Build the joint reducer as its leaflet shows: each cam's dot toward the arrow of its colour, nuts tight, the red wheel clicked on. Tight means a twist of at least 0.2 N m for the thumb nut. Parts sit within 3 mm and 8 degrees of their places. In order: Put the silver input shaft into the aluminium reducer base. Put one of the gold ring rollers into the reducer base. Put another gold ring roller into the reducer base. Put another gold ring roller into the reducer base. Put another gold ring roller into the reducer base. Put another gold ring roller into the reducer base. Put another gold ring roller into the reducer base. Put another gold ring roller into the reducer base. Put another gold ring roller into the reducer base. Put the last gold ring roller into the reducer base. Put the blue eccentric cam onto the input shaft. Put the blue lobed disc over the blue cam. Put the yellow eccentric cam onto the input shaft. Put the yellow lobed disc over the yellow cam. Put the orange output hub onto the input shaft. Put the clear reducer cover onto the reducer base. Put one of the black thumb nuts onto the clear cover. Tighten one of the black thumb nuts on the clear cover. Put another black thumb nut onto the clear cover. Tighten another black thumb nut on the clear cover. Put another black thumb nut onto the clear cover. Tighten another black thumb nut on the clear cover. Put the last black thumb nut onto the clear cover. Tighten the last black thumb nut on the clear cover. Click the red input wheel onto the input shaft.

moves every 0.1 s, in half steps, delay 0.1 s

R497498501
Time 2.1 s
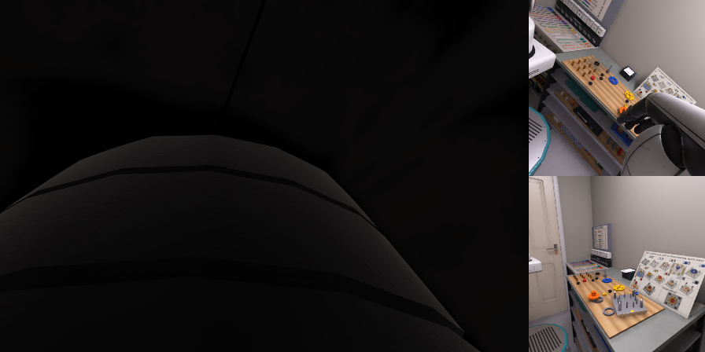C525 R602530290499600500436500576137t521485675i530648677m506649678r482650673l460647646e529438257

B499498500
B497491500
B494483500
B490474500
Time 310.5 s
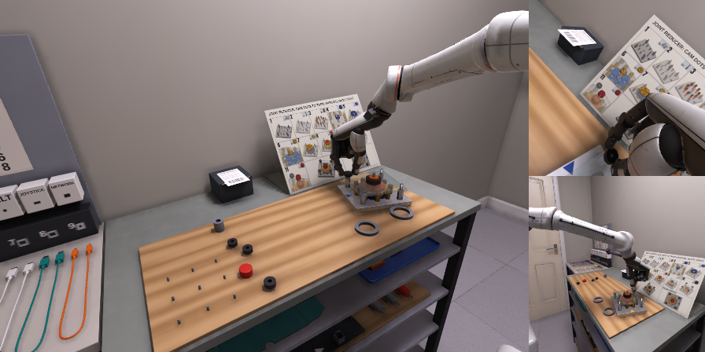C525 R557592449504600497435505576000t506552676i536582678m509563598r486559588l469558579e592504329

Rt496496500i503504500
Rt500494500i501505500
Rt506492500i495507500
Rt513492500i488507500
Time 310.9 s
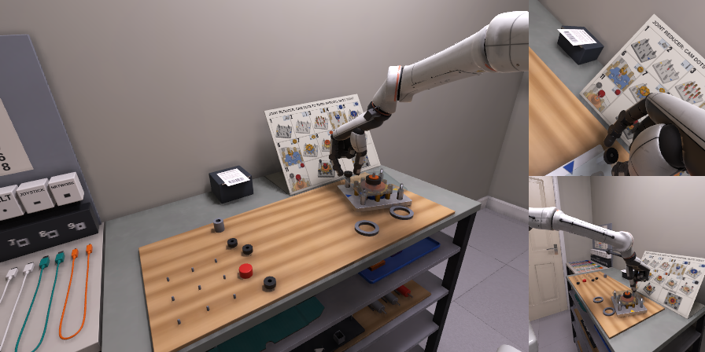C525 R557593449504600497435505576007t506546676i537587678m509563598r486559588l469558579e592504329

Rt515494500i486506500
Rt498501500i501499500
Rt502500500i497501500m500499505r500499502l500499502
Rt504499500i496501500m499499507r500497505l500500502
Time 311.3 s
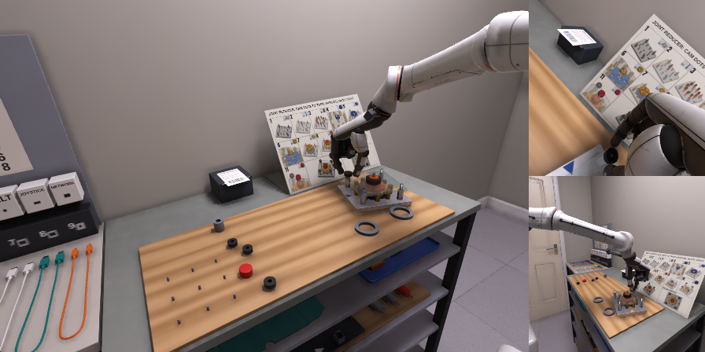C525 R557593449504600497435505576013t513543677i530591678m509563599r486559588l469557580e592504329

Ri493502500l500500502
R501500498503500503500t505497500i496502500r500500503l501500502
R499502497506500506500m500500501r500501502
R499500496506500506500
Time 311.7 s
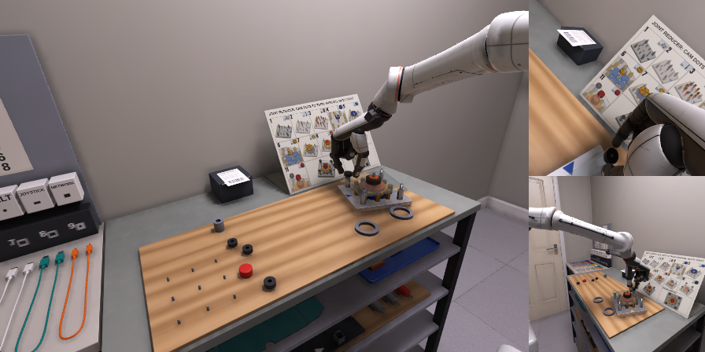C525 R557593449502600499435502576017t521540677i522594678m509562605r486557593l469557582e593504328

Rt500499500l500499501
R501500498l500499501
hold
Ri500501500l501499501
Rt500504500i500496500
Ri500496500
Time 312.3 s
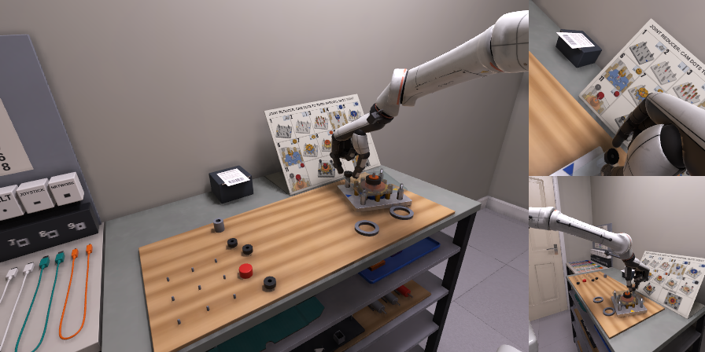C525 R557593449500600500435500576018t522539676i522594678m509562605r486557594l470556584e593503327

Rt500504500
Rt500504500i500496500
Rt500504500i500496500
Rt500504500i500496500
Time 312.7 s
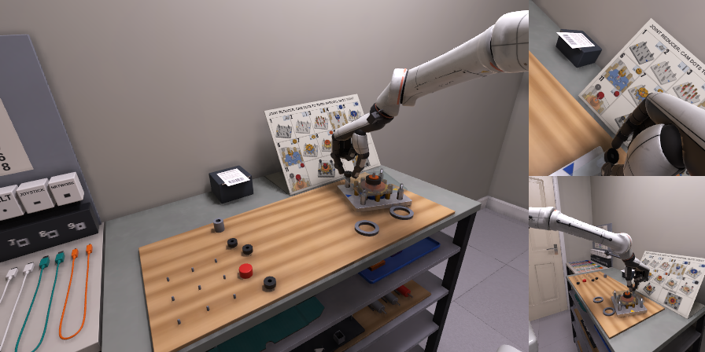C525 R557593449500600500435500576012t522542677i522589678m509562605r486557594l470555584e593503327

Rt499500500i500496500
Rt500505499i500496499m500500499
Rt500513497i501489497m500500496r500500496l500501497
Rt502520494i503483494m500499495l501501496
R501500498500506500500t502521494i503482494m500500495r500500496
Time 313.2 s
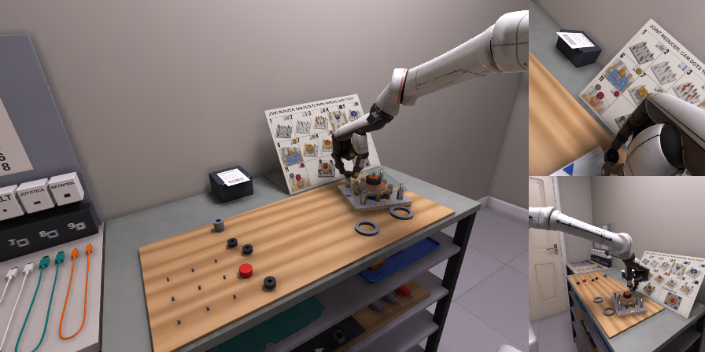C525 R557593449500600500435500576009t522544677i522586678m509562603r486557592l470556583e593503327

R500500500500516500500t501522494i503481494m500500495r500500496l501501496
R498498499502524501500t501521494m500500496r500500496
R499498497502524501500m500500496r500500496l500501497
R501500498502524501500t504521494m500500496r500501496l500501497
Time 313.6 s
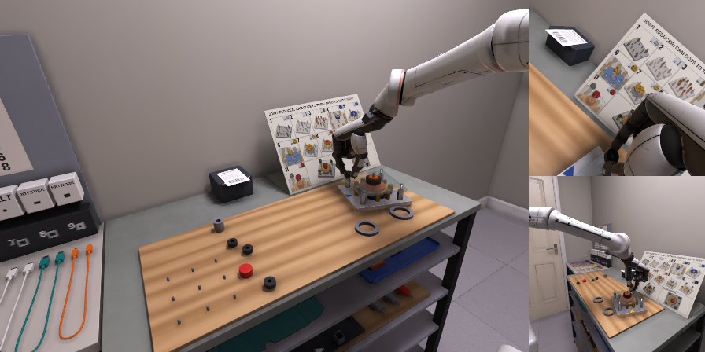C525 R557593449500600500446500584008t520545677i522585678m509562598r486557587l470557578e592502325

R500500500500524500500
R500500500500518500500m500500496r499501496l500501497
Rm500500496r499501496l500501497
hold
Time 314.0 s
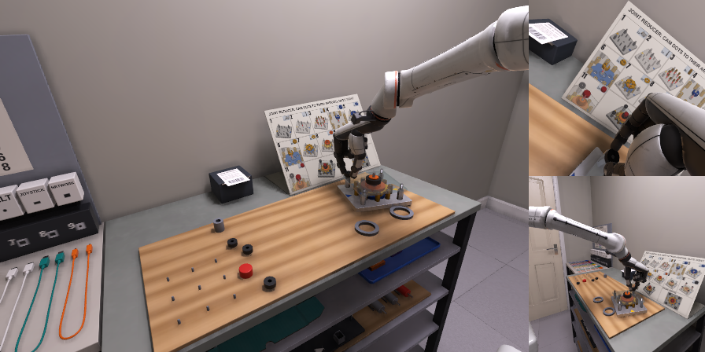C525 R557593449499600500458500591008t518545677i523585678m509562593r486558583l469558575e591502323

Rt508521494m500501497r500502498l500501498
hold
R503500499500510500500t509533488i504473489m500501499r500502499
R503500499500522500500t510538485i506468486
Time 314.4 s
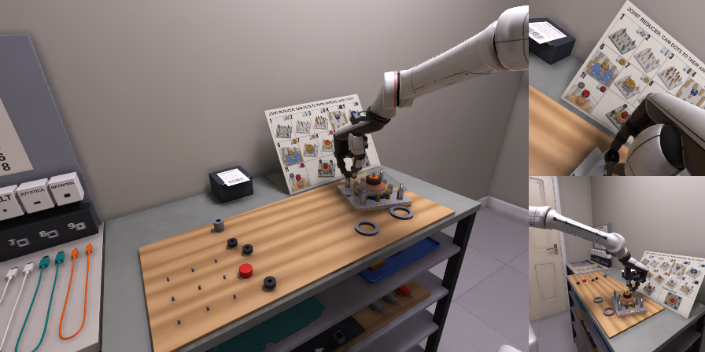C525 R557593449500600500459500591008t518545677i523585678m509563590r486560580l469560572e591501322

R501500496501528498500t510539485i506466485
R501500498501530498500m500501499
R501500498500532500500
R499500497500532500500
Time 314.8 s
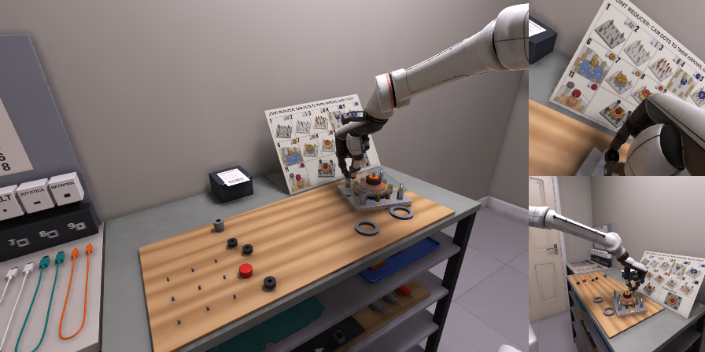C525 R557593449500600500479500598007t518546676i526585678m509564589r486561580l469560572e590501320

R499500497501524498500
Rt513538485i502466484
hold
Rt516538485i503466485
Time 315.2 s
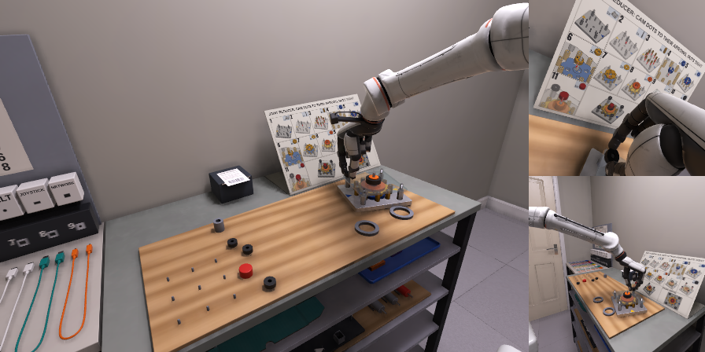C525 R557593449500600500492500600007t516546676i523585678m509564589r486561580l469560572e589501320

hold
R503500499500510500500i506467486
R503500499500522500500
R501500498500522500500
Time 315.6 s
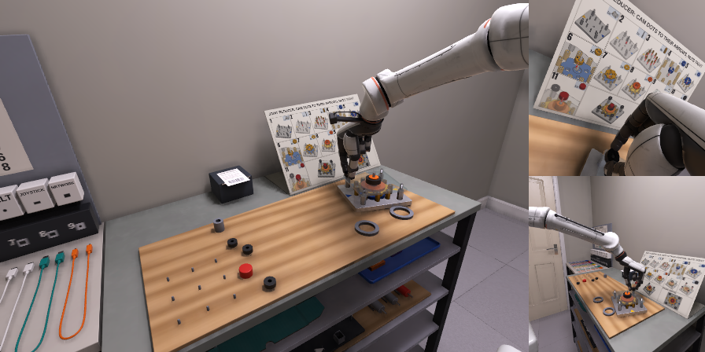C525 R557593449500600500496500600008t518546676i524585678m509564589r486561580l469560572e589501320

hold
Rt515538485i503466485
hold
hold
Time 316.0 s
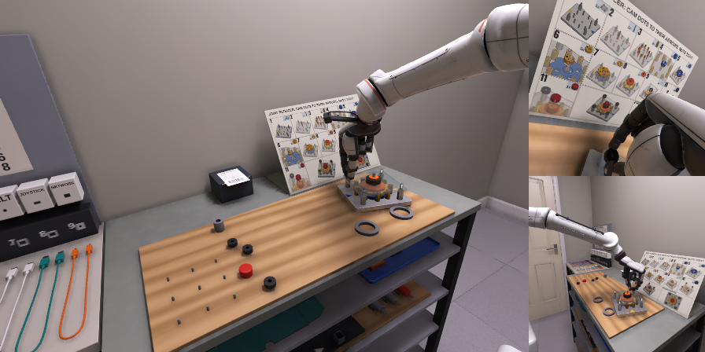C525 R557593449500600500503500600008t519546676i522585678m509564589r486561580l469560572e588501320

R501500498500510500500t515539484i506467486
R501500498500522500500
R501500498500522500500
Ri503466485
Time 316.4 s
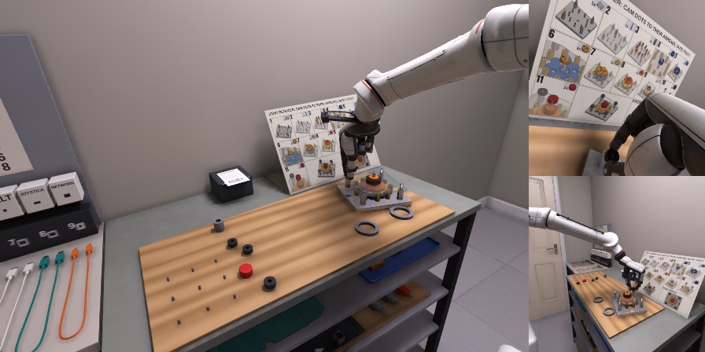C525 R557593449500600500512500599007t519546676i527585678m509564589r486561580l469560572e588501320

hold
Rt516539485
Rt516537486i506469487
Rt508518495i502484495
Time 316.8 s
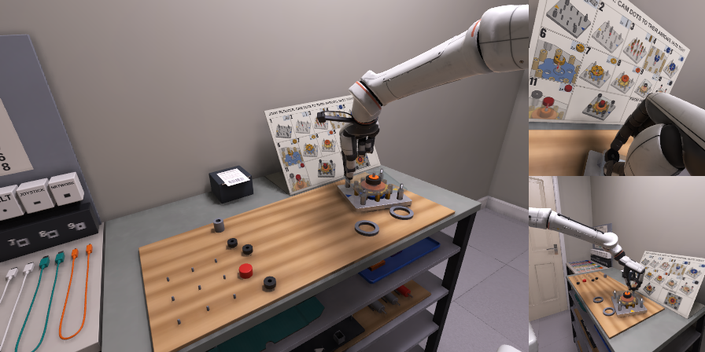C525 R557593449500600500514500599008t519546676i522585678m509564589r486561580l469560572e587501320

Rt499500500i499500500
Rt499499500i498501500
Rt500499500i499501500
Rt501498500i499501500
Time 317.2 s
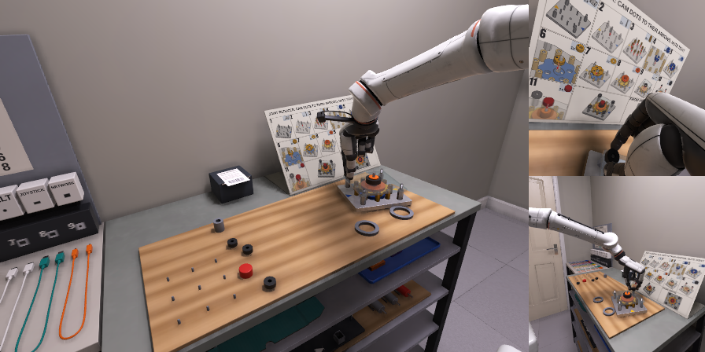C525 R557593449500600500515500599011t518544677i523587678m509564589r486561580l469560572e587501321

Rt501497499i498503499
Rt503491500i499508499m500500503r500497504l500499502
Rt504491500i499510499m500498510r500497509l501497507
Rt504492500i500505500m500498507r500497509l501498505
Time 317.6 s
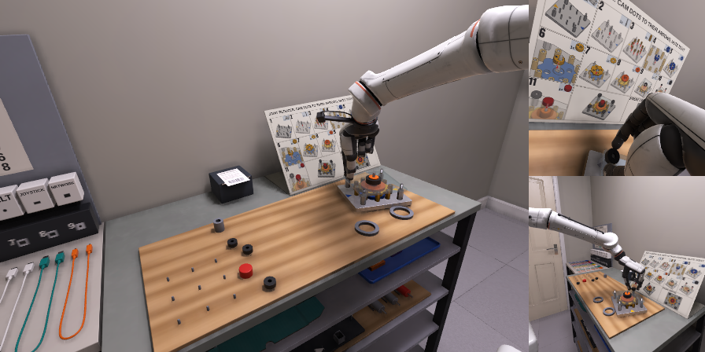C525 R557593449500600500515500599020t520538676i521595677m510564592r486558583l469558575e587501321

Rt503495501m499498510r500499504l501498508
Rm499502505r500500503l501499506
Rt502499501m499502505r500500503
Rm500500503r500501504
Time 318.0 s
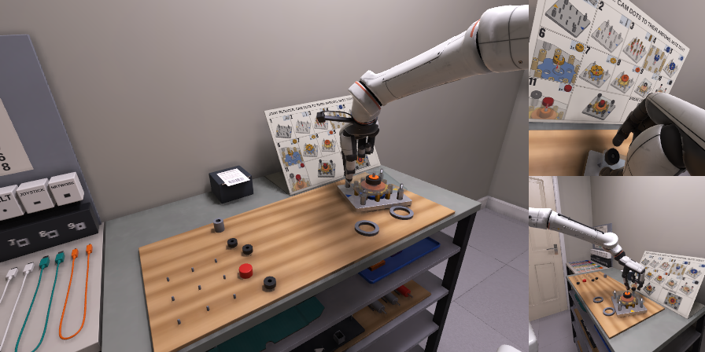C525 R557593449500600500515500599024t522535677i522596678m509563601r486557590l470556583e587501321

Rt501501500m500499504r500500503l500499502
Rr500500503
R501486498t500502500l500500501
R501468498m500500501
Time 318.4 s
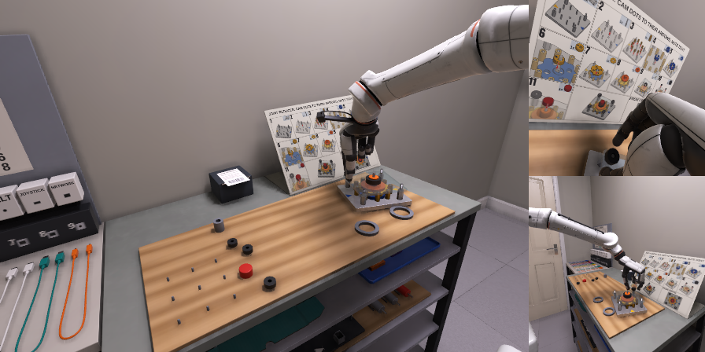C525 R557592449500600499515501599023t523535677i522596678m509562605r486557594l470555585e587501320

R489456488t499502500
R470458474500496500500m500500501
R450468457500492500500t499501500
R434482442500490500500
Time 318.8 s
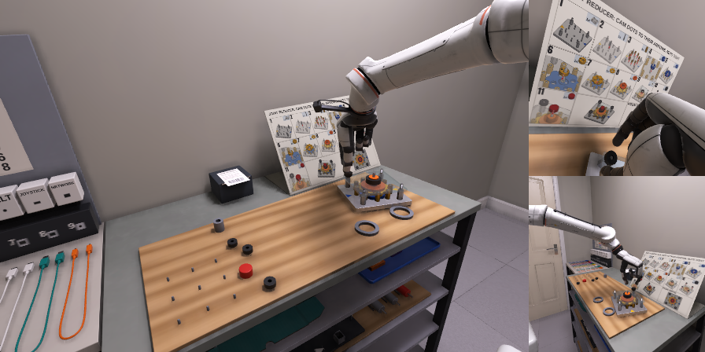C525 R551584444500600500512500599020t522537677i522596678m509562605r486557594l470556585e587499315

R427494433500490500500
R423498432500490500500
R423502432497490501500
R423506432497490501500
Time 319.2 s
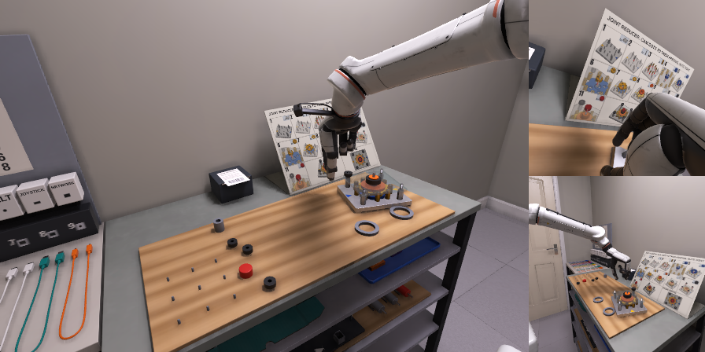C525 R534584430500600501505499600020t522538677i522596678m509562605r486557594l470556585e587498308

R423510432497490501500
R423510432497490501500
R423510432497490501500
R424510434497490501500
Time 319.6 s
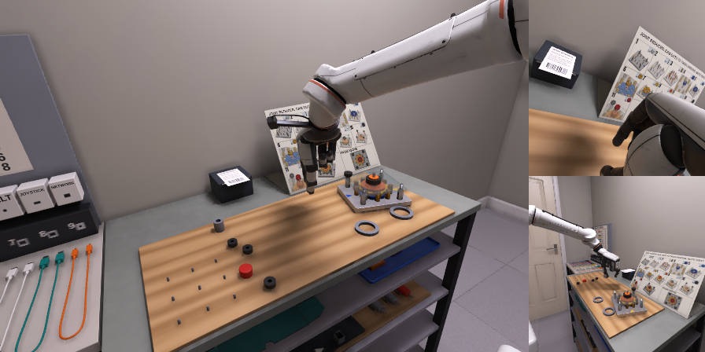C525 R517586415500600501498499600020t522538677i522596678m509562605r486557594l470556585e586497304

R424514434497492501500
R426514435499492502500
R426514435500490500500
R426516435497490501500
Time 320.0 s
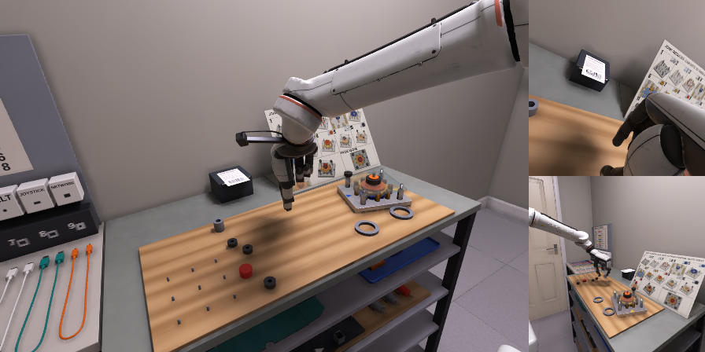C525 R501589401501600501492499600020t522538677i522596678m509562605r486557594l470556585e584497302

R424520434497490501500
R426522435497490501500
R432526441497492501500
R447530454499492502500
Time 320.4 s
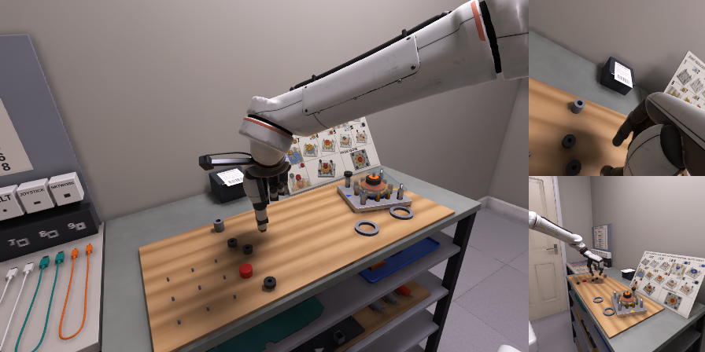C525 R484594387501600500485500599020t522538677i522596678m509562605r486557594l470556585e578498303

R463534465
R477536478
R490526491
hold
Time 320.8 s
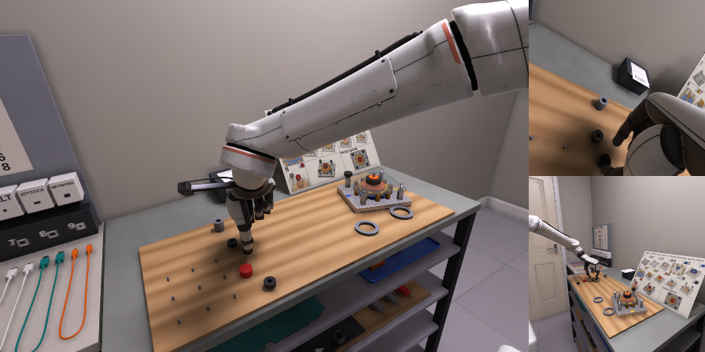C525 R478601382501600501483500599020t522538677i522596678m509562605r486557594l470556585e573499304

hold
hold
hold
hold
hold
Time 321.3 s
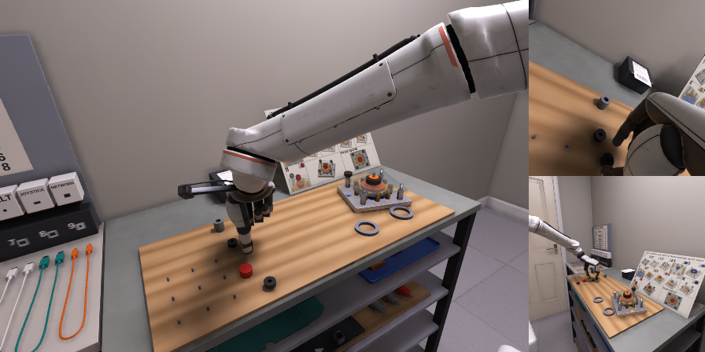C525 R478601382500600500483500598020t522538677i522596678m509562605r486557594l470556585e574499304

R504498501
R506498502
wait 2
R502500501
R502508501
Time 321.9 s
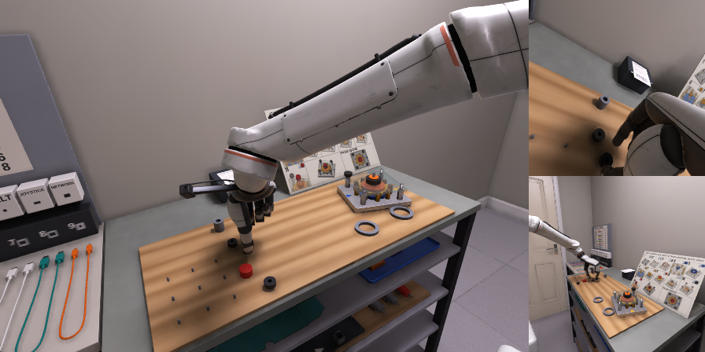C525 R479601382500600500483500598020t522538677i522596678m509562605r486557594l470556585e574499304

R503514499
R503518499
R501518498500498500500
R502516501
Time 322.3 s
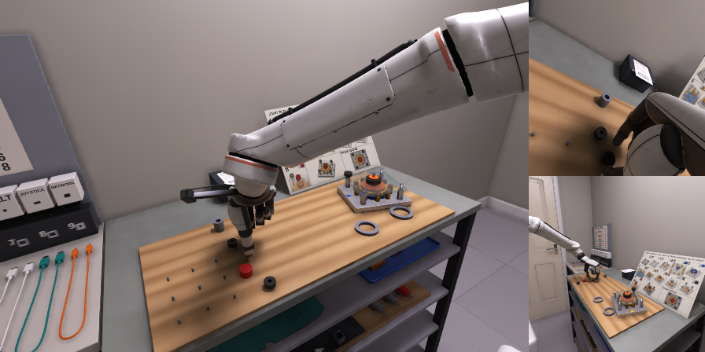C525 R479605382500600500482500598020t522538677i522596678m509562605r486557594l470556585e573500304

R502508501
R502502501
R503500499
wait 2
Rt500502500
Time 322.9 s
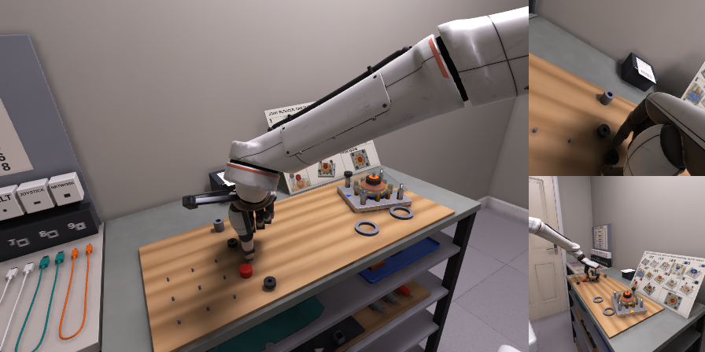C525 R479607382500600500482500598020t522538677i522596678m509562605r486557594l470556585e572500304

Rt500508500i500493500
Rt500511500i500490500
Rt500512500i501489501
Rt500501500i500499500
Rt500504498i500497498m500500498r500500498l501500498
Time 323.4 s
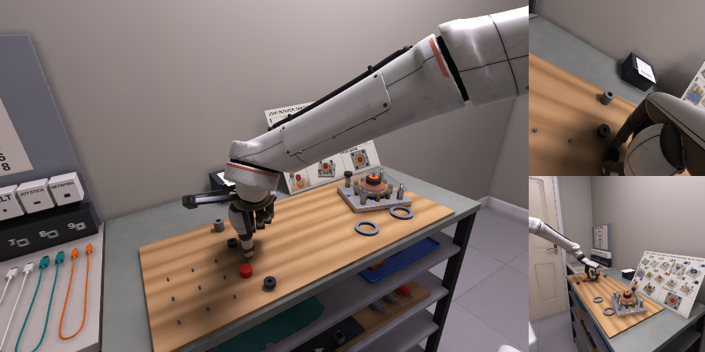C525 R479606382500600500482500598009t521545678i522588679m509562605r486557594l470556585e572500304

Rt500507497i500495497m500499495r500500496l501500496
Rr500500496
Rt501508498i501494499m500500495r500500496l501501496
Rm500500495r500500496l501501496
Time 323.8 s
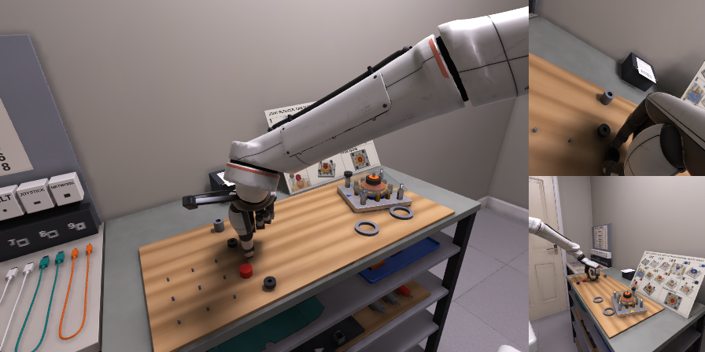C525 R479607382500600500482500598008t521546676i522588677m509561601r486557590l470556581e572500304

Rr500500496
Rm500500496r500501496l500501497
Rm500500496r500501496l500501497
R500498500
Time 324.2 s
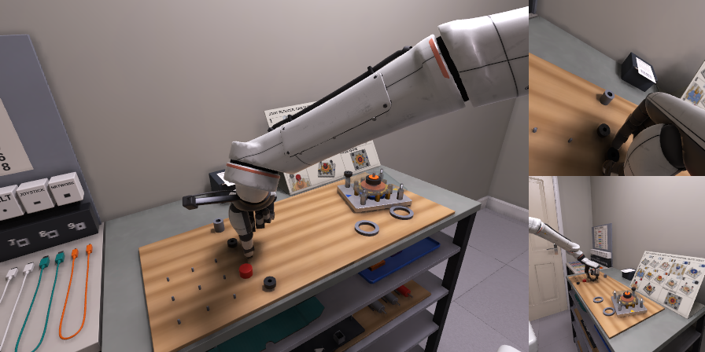C525 R479607382500600500482500598008t521546676i522588678m509562595r487558585l470558576e572500304

R500488500m500500496r499501496l500501497
R502474501m500501496l500501497
R509454505500496500500
R522442509500490500500m500501498r500502498l500501498
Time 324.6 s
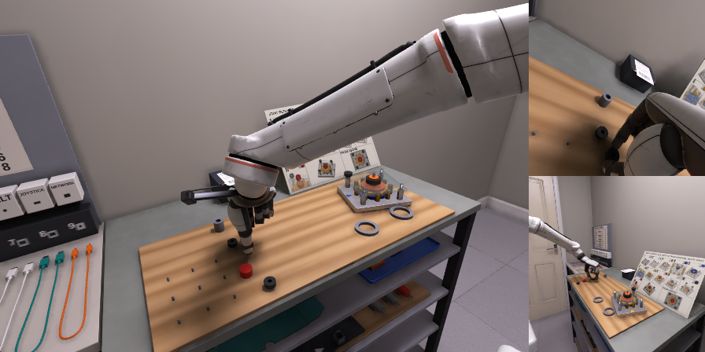C525 R479602383501600500481500598008t522546676i522588678m509563590r486558581l469559573e574499304

R549438517500478500500
R572444525500468500500
R584456533499466502500m500501499r499502499
R590466534499468502500
